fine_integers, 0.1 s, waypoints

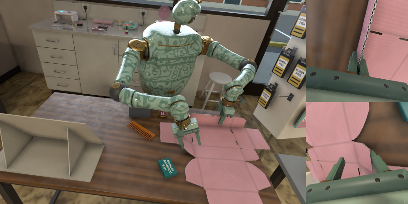R 626 -161 48, 30 32 -90, -36 -84 -41, 67. L 539 95 39, -1 -2 -100, 90 -44 0, 3. Base. Camera 1077 -613 686, -73 38 -57, 41 91 8
62639,-16129,4849,-26758,5894,-3187,6661,53899,9516,3885,26532,16624,-287,266,0,0,0

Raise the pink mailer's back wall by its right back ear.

63114,-15356,5296,-27345,6131,-2819,5859,53778,9375,3389,26691,16406,-322,15,-11,-9,6
